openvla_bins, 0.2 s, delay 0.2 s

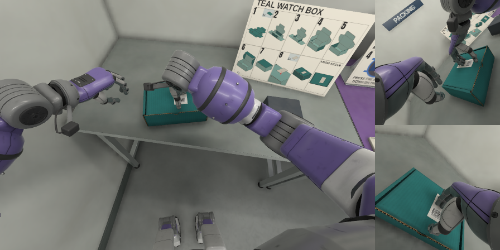R -35 -96 566, 3 55 83, -10 -83 55, 51, tips 15 14 124, 21 79 125, 4 79 125, -13 81 122. L -208 -92 473, 12 13 98, -55 84 -4, 18, tips 15 -30 124, 23 -64 125, 7 -63 126, -10 -40 66. Base. Head -6 60. Camera 1389, 0 -50 -87

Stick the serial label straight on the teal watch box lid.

128 124 122 128 131 125 136 128 128 128 128 128 128 128 128 128 128 128 128 128 128 128 128 128 128 48 128 128 128 128 128 128 128 128 128 128 128 128 128 128 128 128 128
